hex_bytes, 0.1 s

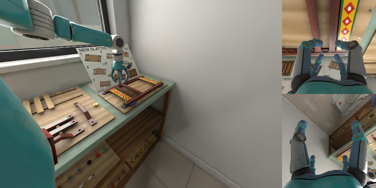R 291 -63 144, 0 100 0, -74 0 67, 126, tips 0 -73 123, 72 0 123, 0 72 123, -72 0 123. L -130 244 555, -1 100 -1, 6 -1 -100, 46, tips 0 30 123, 30 0 123, 0 -30 123, -30 0 123. Base. Head 42 32. Camera 331, 0 53 85, 100 0 0

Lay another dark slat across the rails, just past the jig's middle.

7FB800802800800800000800800800800800800800800800800800800800800800800800800A0B8008008008008008008008008008008008007C2800800800800
